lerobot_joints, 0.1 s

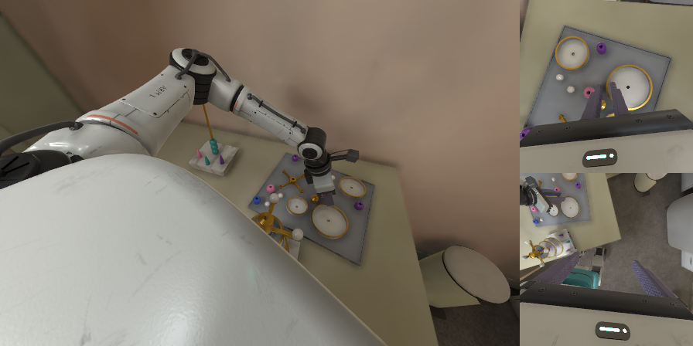R joints 157 38 -115 101 -37 102 -123, 325 -181 474, 0 0 -100, 0 -100 0, 128. L joints 93 39 -117 100 79 -41 18, 522 115 60, 28 -32 -91, -75 -67 0, 21. Torso joints 356. Base. Head 45 49. Camera 125 55 562, 47 46 -75, 70 -71 0
{"right_j1.pos": 157.3, "right_j2.pos": 37.9, "right_j3.pos": -114.7, "right_j4.pos": 100.6, "right_j5.pos": -37.0, "right_j6.pos": 102.3, "right_j7.pos": -123.2, "right_grip.pos": 100, "left_j1.pos": 92.6, "left_j2.pos": 39.5, "left_j3.pos": -117.0, "left_j4.pos": 100.4, "left_j5.pos": 79.0, "left_j6.pos": -40.5, "left_j7.pos": 18.0, "left_grip.pos": 17, "t1.pos": 355.8, "forward.pos": 0.0, "left.pos": 0.0, "turn_left.pos": 0.0, "pan.pos": 44.7, "tilt.pos": 48.7}

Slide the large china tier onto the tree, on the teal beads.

{"right_j1.pos": 157.3, "right_j2.pos": 37.9, "right_j3.pos": -114.7, "right_j4.pos": 100.6, "right_j5.pos": -37.0, "right_j6.pos": 102.3, "right_j7.pos": -123.2, "right_grip.pos": 100, "left_j1.pos": 90.5, "left_j2.pos": 38.9, "left_j3.pos": -117.3, "left_j4.pos": 99.1, "left_j5.pos": 77.2, "left_j6.pos": -39.1, "left_j7.pos": 18.3, "left_grip.pos": 17, "t1.pos": 355.8, "forward.pos": 0.0, "left.pos": 0.0, "turn_left.pos": 0.0, "pan.pos": 44.6, "tilt.pos": 48.7}
